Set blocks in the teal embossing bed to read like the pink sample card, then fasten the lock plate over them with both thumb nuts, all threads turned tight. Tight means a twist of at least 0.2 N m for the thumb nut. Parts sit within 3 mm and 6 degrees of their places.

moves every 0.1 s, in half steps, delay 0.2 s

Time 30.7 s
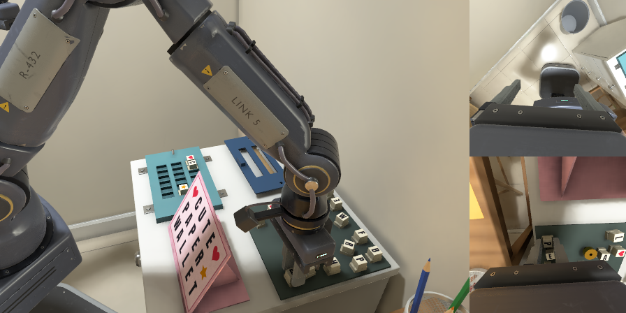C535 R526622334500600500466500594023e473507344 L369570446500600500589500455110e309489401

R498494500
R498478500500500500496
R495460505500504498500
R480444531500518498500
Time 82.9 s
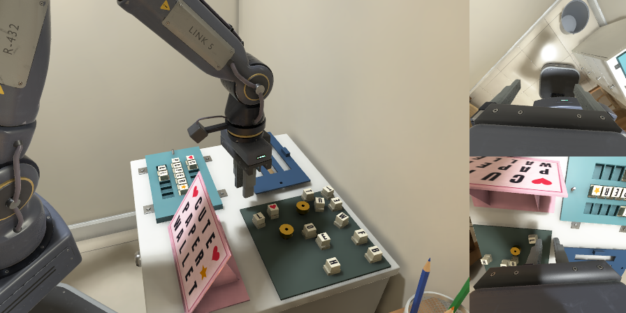C535 R509610373500600501445499584023e456496351 L369570446500600500589500455110e309489401

R593498443500394498500
R593498443500394498500
R590502444500396500500e554544484
R570518456500420500500
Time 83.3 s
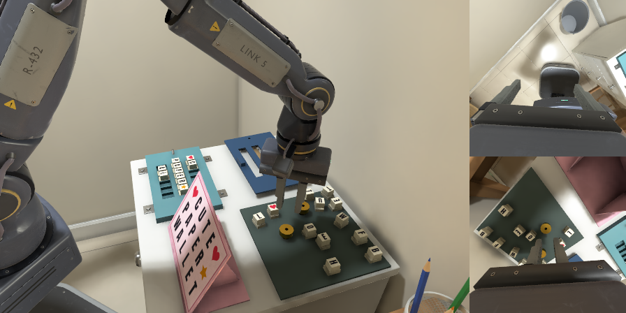C535 R529610361499600500402499522023e468503347 L369570446500600500589500455110e309489401

R544534474500450498500
R519530487500476498500
R503518496
R498506500
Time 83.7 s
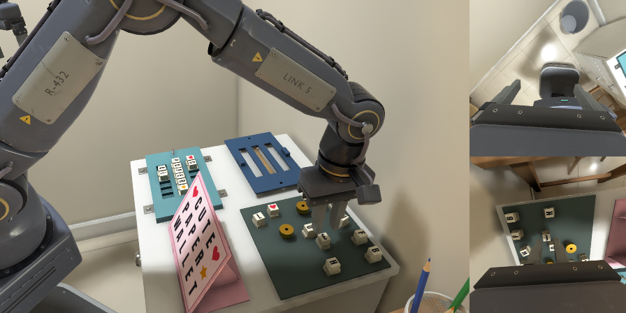C535 R543615353499600500404499472023e478512344 L369570446500600500589500455110e309489401

hold
R498498500
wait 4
R496496501
hold
hold
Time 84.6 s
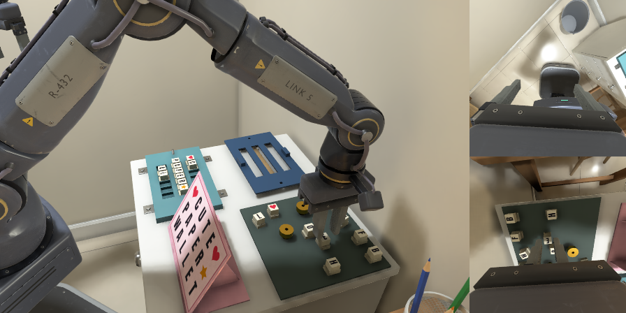C535 R543617353500600500404499470023e479514344 L369570446500600500589500455110e309489401

hold
R498510502
R498522502500498498500
R498526502
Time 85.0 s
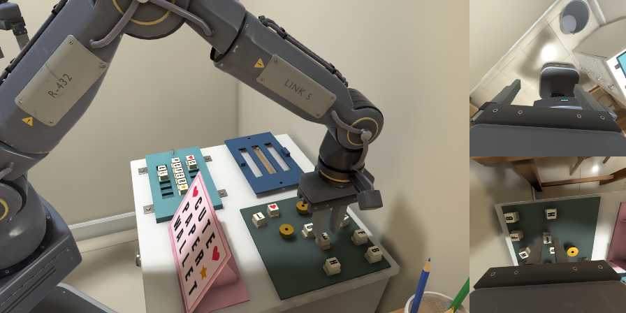C535 R543617353500600500404500470023e479514344 L369570446500600500589500455110e309489401

R498522500500498500490
R498512500
hold
hold
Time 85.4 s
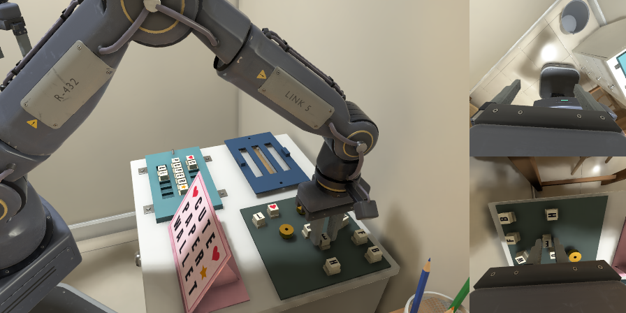C535 R542622353499600500405499469023e481516345 L369570446500600500589500455110e309489401

hold
hold
R498496500
R498480500
R496460501500502498500
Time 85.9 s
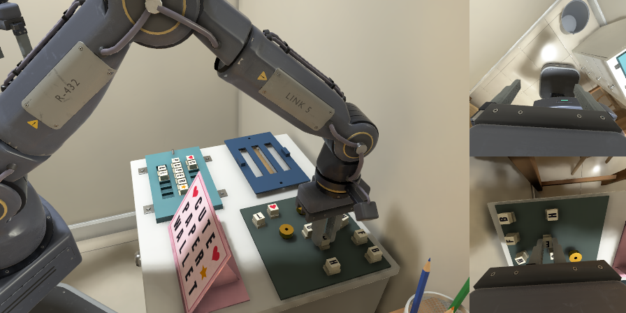C535 R543622353500600500405500469017e481516345 L369570446500600500589500455110e309489401

R482432509500512498500
R463420523500526500500
R434440544500546500500
R409476562500566502500
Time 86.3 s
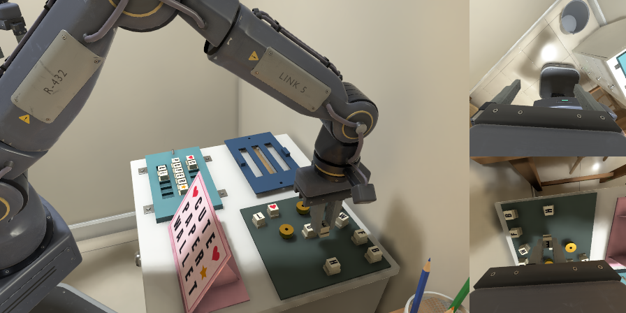C535 R541615354501600500404501473017e477512344 L369570446500600500589500455110e309489401

R395496569500574502500
R393498571500576500500
R390498572500578500500
R395498571500578500500
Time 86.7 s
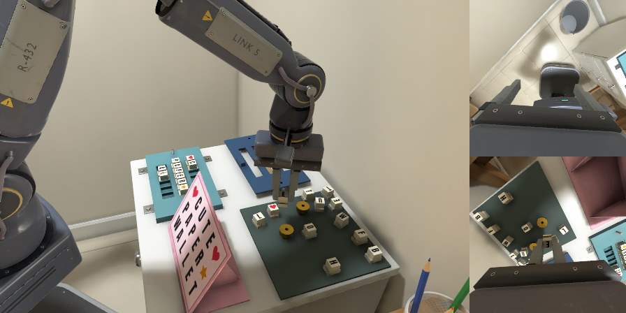C535 R521608368500600500402500522017e465501346 L369570446500600500589500455110e309489401

R395498571500578500500
R393498571500578500500e450480527
R393502569502578500500
R400508566502572500500
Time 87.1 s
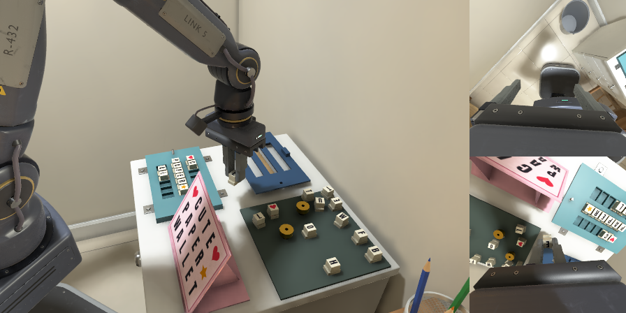C535 R499607383501600500430501571017e454495349 L369570446500600500589500455110e309489401

R428528547500552500500
R463544525500528502500
R486538510502512502500
R496520501502504500500
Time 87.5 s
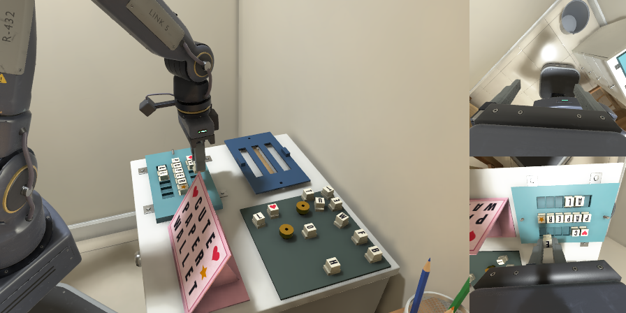C535 R481612395501600499466501594017e445493357 L369570446500600500589500455110e309489401

R498506498
hold
hold
hold
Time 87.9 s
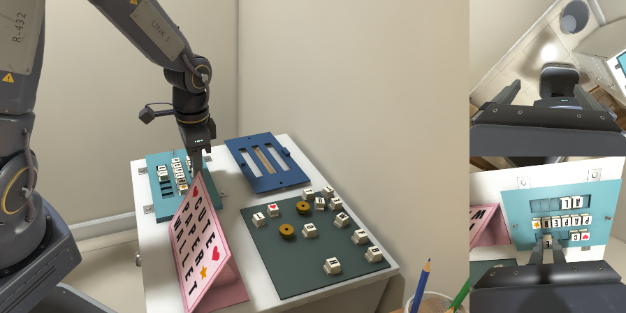C535 R480616396500600500470500595017e447495362 L369570446500600500589500455110e309489400

hold
hold
R500500498
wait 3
R500506500
R500512500
R502518500
R500518500
R500516500
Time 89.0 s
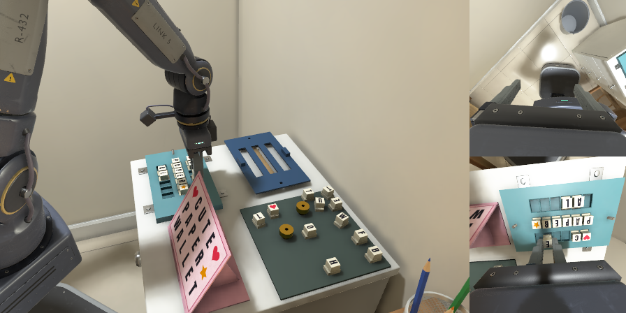C535 R481618396500600500470500595017e447496363 L369570446500600500589500455110e309489401

R498512500
R498508500
R498506498500500500510
R500504498500500500506
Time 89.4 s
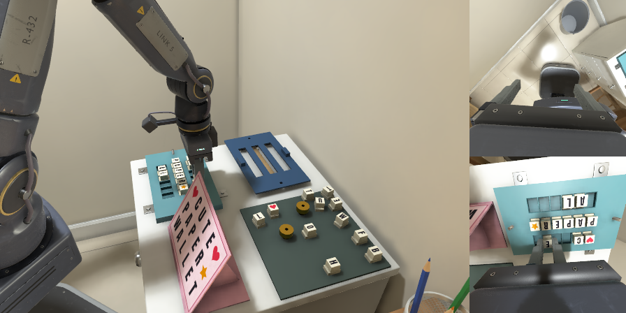C535 R481621396500600500470500595017e449498366 L369570446500600500589500455110e309489401

R500500498
hold
R498496500
R498484498
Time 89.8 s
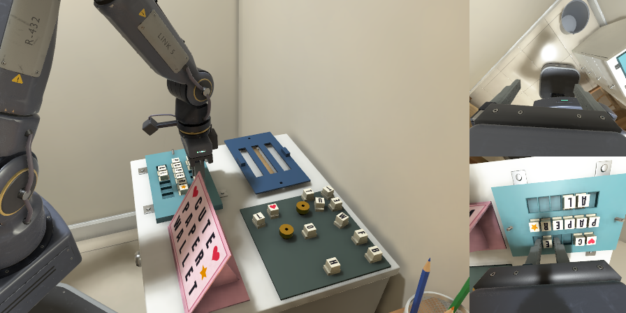C535 R481622396500600500470500595027e449498367 L369570446500600500589500455110e309489401

R505466497500498500500
R528446493500480500500
R555438490500458500500
R587458484500438500500
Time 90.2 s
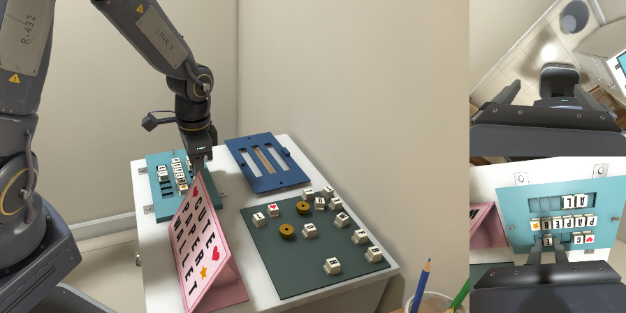C535 R481620396500600500470500595023e448497364 L369570446500600500589500455110e309489401

R608484478500422500500
R617498476500414502500
R619500476500412500500
R616500478500412500500
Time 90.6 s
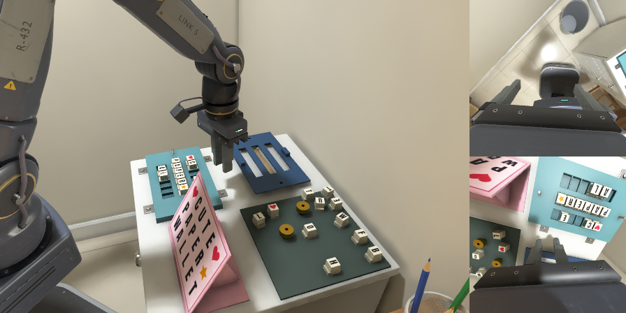C535 R498610393500600500433500574023e455497357 L369570446500600500589500455110e309489401

R616498478500412500500
R618500478502412498500
R610504478502418498500
R576520484500442498500
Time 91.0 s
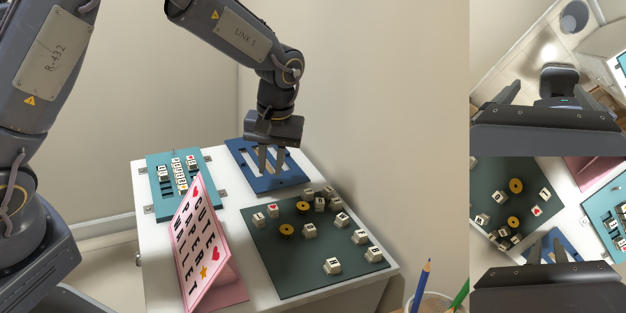C535 R524610388499600499402499518023e469507356 L369570446500600500589500455110e309489400

R542532492500466498500
R515530497
R502516498500496498500
R498504502
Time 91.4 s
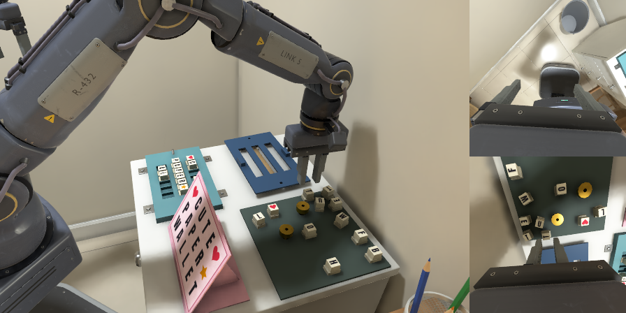C535 R541614385499600500403499475023e480517355 L369570446500600500589500455110e309489400

R498500502
R498500500500500500500
hold
hold
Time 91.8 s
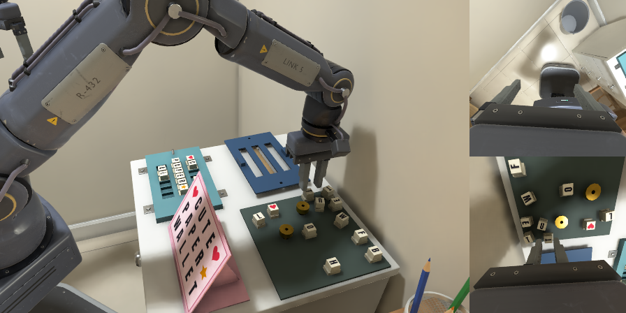C535 R542617385500600500404500473023e481519356 L369570446500600500589500455110e309489400

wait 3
R496496499
hold
hold
R498498500
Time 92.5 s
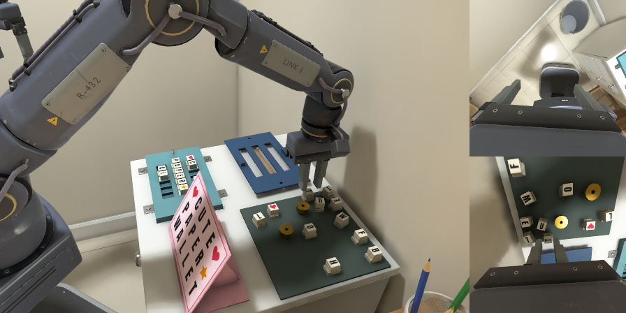C535 R541617385500600500404500473023e481519356 L369570446500600500589500455110e309489400

hold
R498500500
R498510500
R498520500
R496524499
R498520500500500500490
R498512500
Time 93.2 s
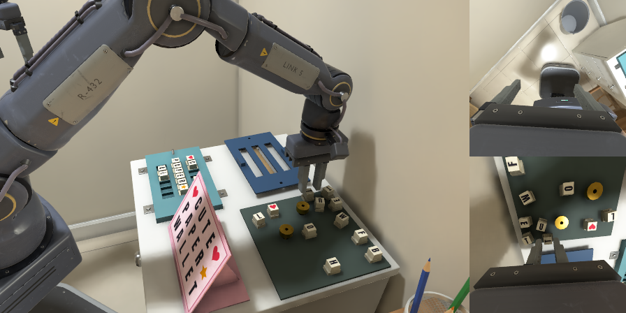C535 R541619385500600500404500473023e481520356 L369570446500600500589500455110e309489400

hold
hold
hold
hold
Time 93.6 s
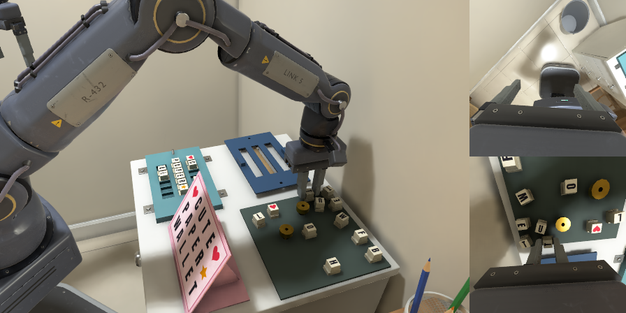C535 R541622385500600500404500473023e482521357 L369570446500600500589500455110e309489400

R498494500
R498480500
R494464501
R470446506
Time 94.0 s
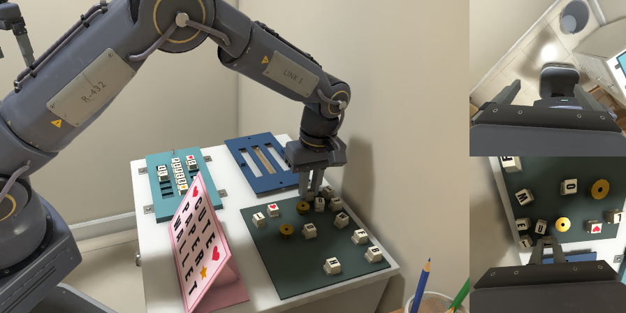C535 R541622385500600500404500473017e482521357 L369570446500600500589500455110e309489400

R440436515e450442494
R408454521500498500500
R387482527
R380498530
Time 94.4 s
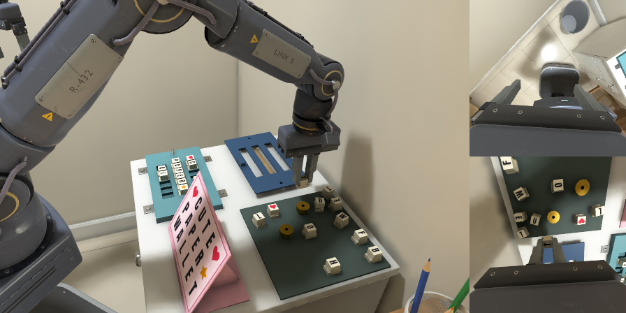C535 R535612387500600500404500473017e476513355 L369570446500600500589500455110e309489400

R380498530500498500500
R378498529
R378498529
R378498531500498502500
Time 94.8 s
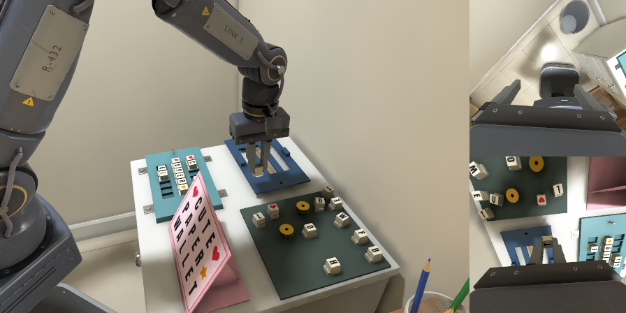C535 R511610393500600500404500472017e464502353 L369570446500600500589500455110e309489401

R387500527
R415516520
R451528511
R479528504
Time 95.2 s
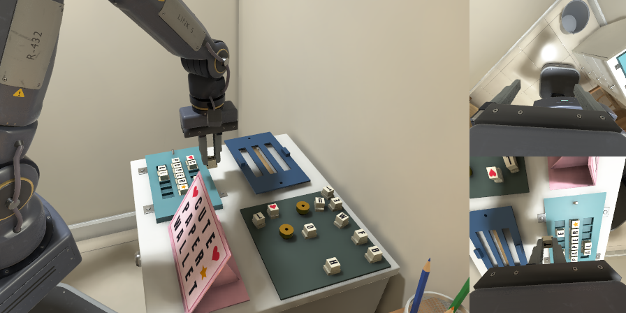C535 R485611399500600500404500471017e456497353 L369570446500600500589500455110e309489401

R492516500
R498506500
hold
hold
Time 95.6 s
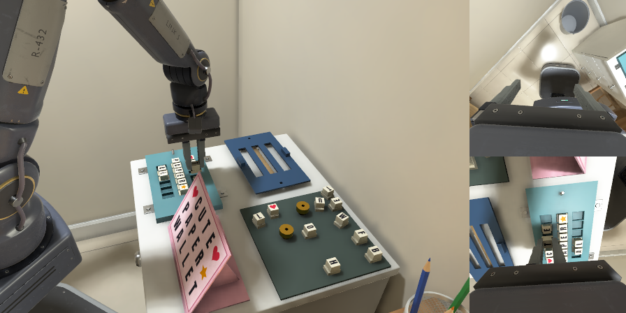C535 R479616401500600500404499471017e455498356 L369570446500600500589500455110e309489401

hold
hold
hold
R500498498
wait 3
R498506500500498498500
R498514500
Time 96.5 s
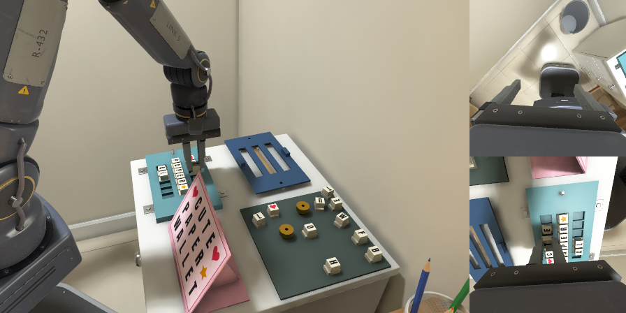C535 R479616401500600500404499471017e456498356 L369570446500600500589500455110e309489401

R498518500
R498518498
R498516498
R500514498
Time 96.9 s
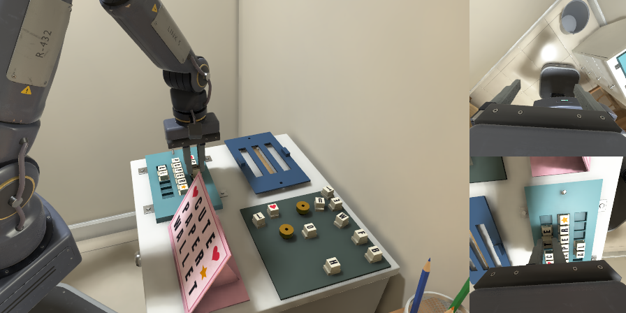C535 R479619401500600500405500470017e456499358 L369570446500600500589500455110e309489401

R500510500
R500508500500500500510
R498504500500500500506
hold
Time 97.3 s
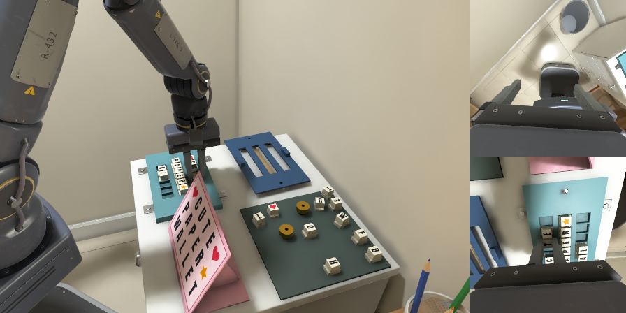C535 R479622401500600500405500470017e457500360 L369570446500600500589500455110e309489401

hold
R500494498
R500478498
R505460497500506498500
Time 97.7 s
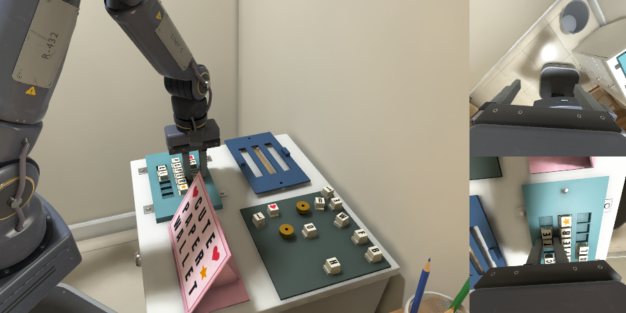C535 R479622401500600500405500470023e458500361 L369570446500600500589500455110e309489401

R533446486500530498500
R568444474500558500500
R601460462500584500500
R616486457500598500500
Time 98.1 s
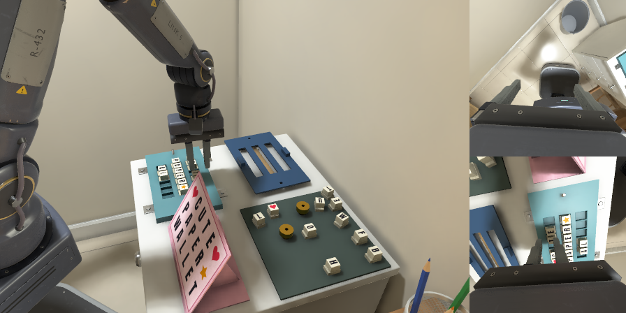C535 R484614399501600500401501484023e455497356 L369570446500600500589500455110e309489400

R627498453500606500500
R625500455500606500500
R625500453500608498500
R625500455500606498500
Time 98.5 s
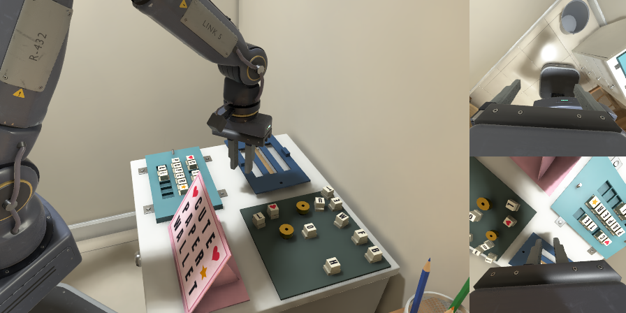C535 R509610391500600500415500553023e460500355 L369570446500600500589500455110e309489401

R623498454500606500500
R616502457500600500500
R590518466500578498500
R557534480500550498500
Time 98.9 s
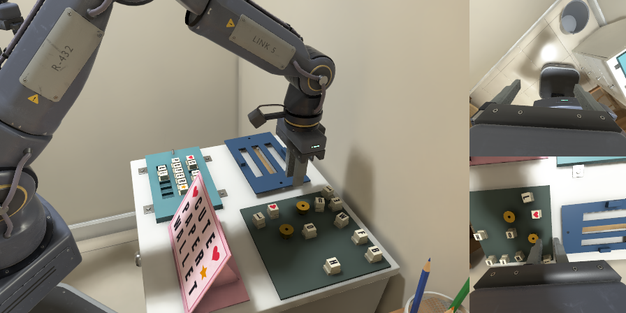C535 R535610381499600500478500597023e470510362 L369570446500600500589500455110e309489400

R524530490498524498500
R507518495
R498506500
hold
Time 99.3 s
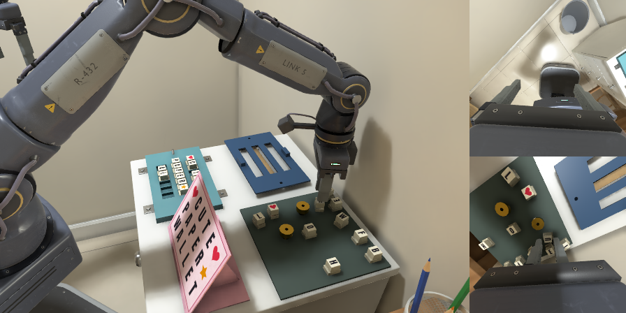C535 R546616378500600499510501600023e478520365 L369570446500600500589500455110e309489400

hold
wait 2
R498510500502500500500
R498520500
R498524500502500500500e506514509
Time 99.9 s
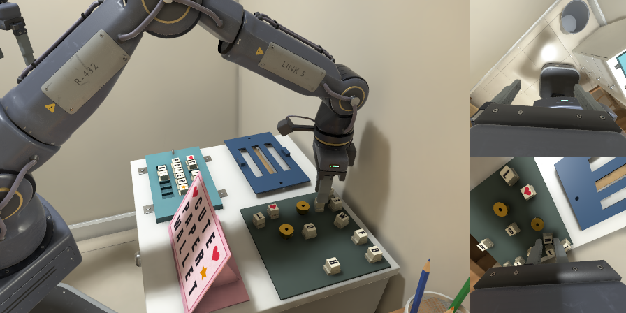C535 R546617378500600499509501600023e478521365 L369570446500600500589500455110e309489400

R498520500502500498490
R498512500
R498502500500500500500
hold
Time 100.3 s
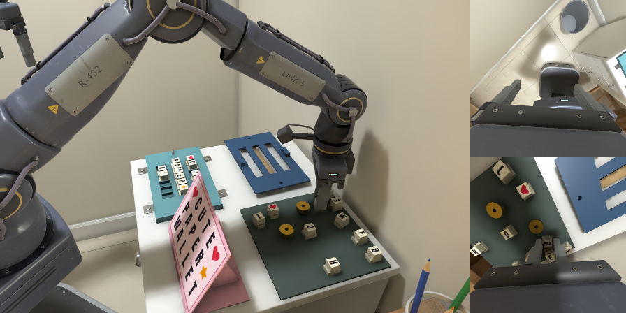C535 R546622378500600501509499600023e480523366 L369570446500600500589500455110e309489400

hold
R498498500
R498494500
R498478500
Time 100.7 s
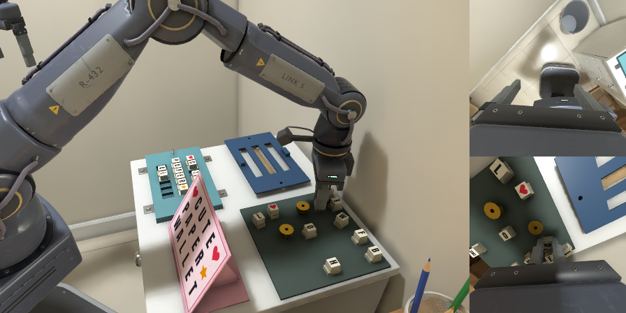C535 R546622378500600500510500600017e480523366 L369570446500600500589500455110e309489400

R491458502500494500500
R463442513500470500500
R427440529500442500500
R394458543500416500500
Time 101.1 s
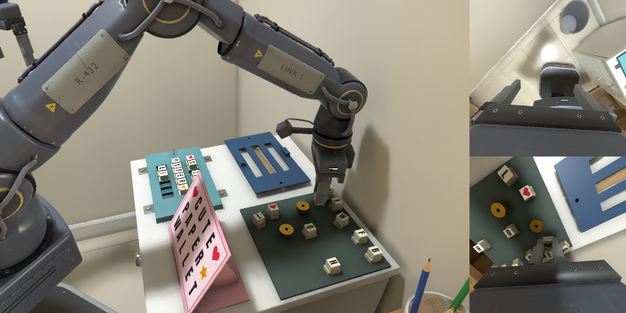C535 R545617378500600501506500600017e478521366 L369570446500600500589500455110e309489400

R379484548500402500500
R372498551500396500500
R372498551500396502500
R374498551500396502500
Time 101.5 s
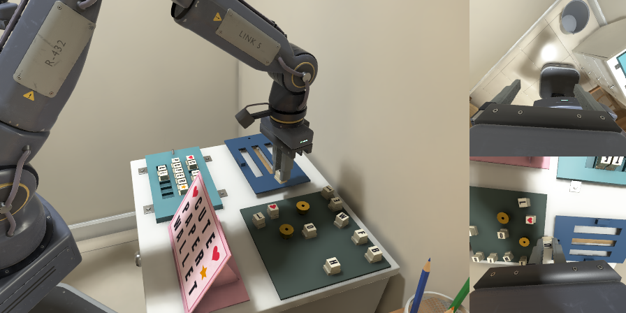C535 R522610388500600501445500584017e467507361 L369570446500600500589500455110e309489401

R372498551500394500500
R372498551500396500500
R379500548500402502500
R403514538500420502500
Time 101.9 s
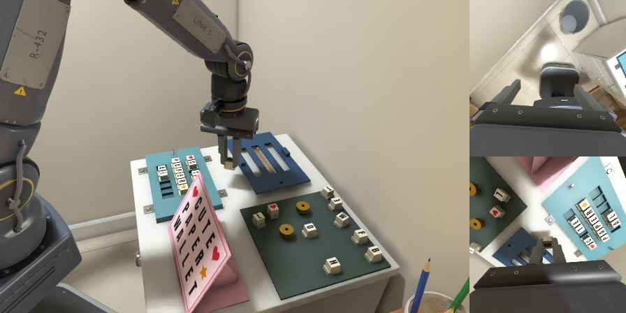C535 R496610398500600500402500522017e458499357 L369570446500600500589500455110e309489401

R436528524500448500500
R468528510500474500500
R489516502
R500506500
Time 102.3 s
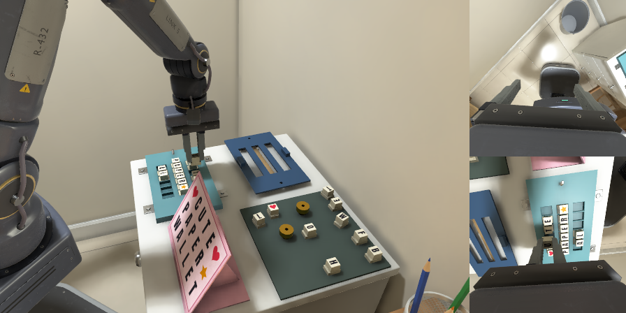C535 R478614406500600499404500471017e455498358 L369570446500600500589500455110e309489401

hold
hold
hold
R498506498
R498514498502500500500
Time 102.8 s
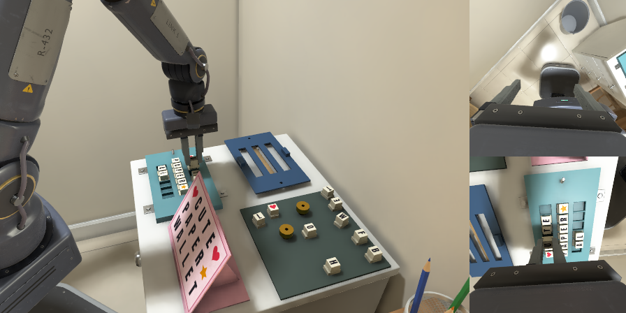C535 R477616406500600499405500470017e455498360 L369570446500600500589500455110e309489401

R500518498
R500518498
R498516498
R498514498
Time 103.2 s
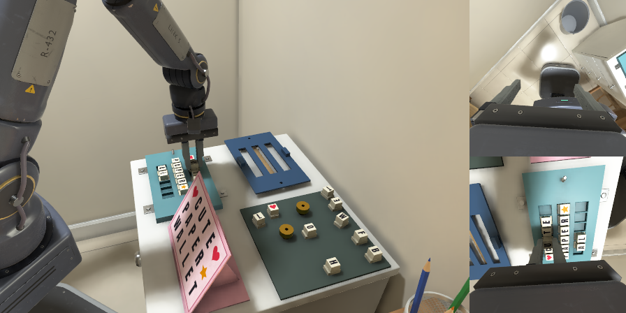C535 R478619406499600500405500469017e456499361 L369570446500600500589500455110e309489401

R498510498
R498506498500502500510
R500502498500502500506
hold
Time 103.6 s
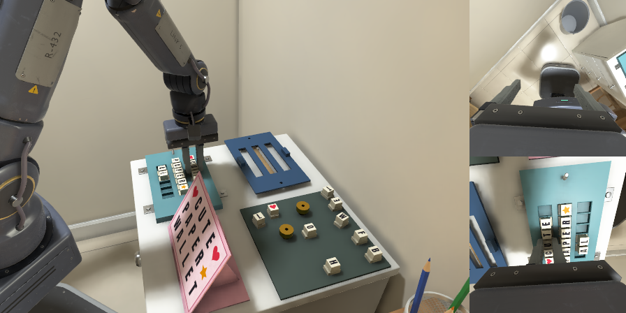C535 R477622406499600500405500470017e457501363 L369570446500600500589500455110e309489401

hold
R498496500
R498480500
R505460495500504500500
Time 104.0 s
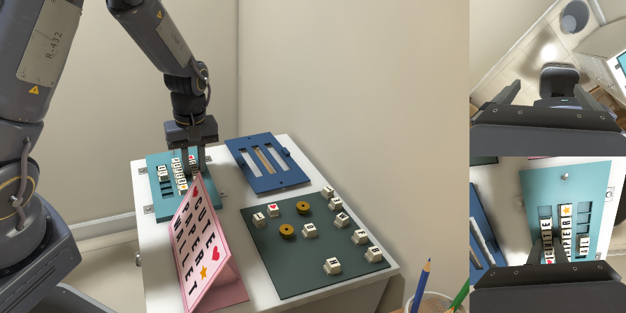C535 R478622406499600500404500470023e457501363 L369570446500600500589500455110e309489401

R529444477500530500500
R555442456500558500500
R579462438500582500500
R594486426498598500500
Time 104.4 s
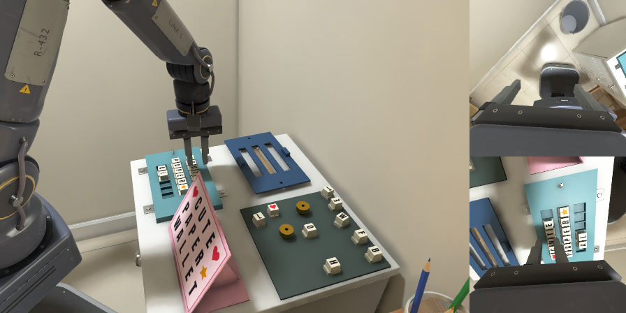C535 R482614403499600501401500485023e456498358 L369570446500600500589500455110e309489401

R603498420498608500500
R603500420500608500500
R601498420500606498500e522516510
R594502424498600498500
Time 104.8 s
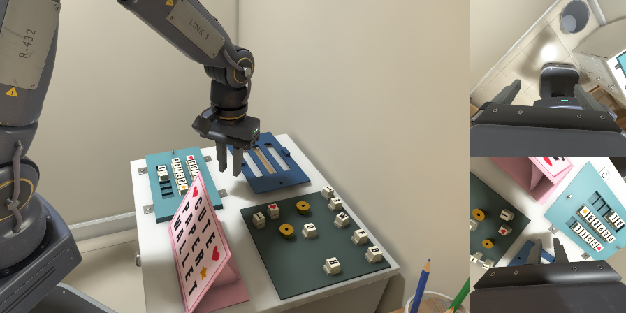C535 R502610387500600500416499554023e457497352 L369570446500600500589500455110e309489401

R572518443500576500500
R546534462500548500500
R520530483500522498500
R505516495
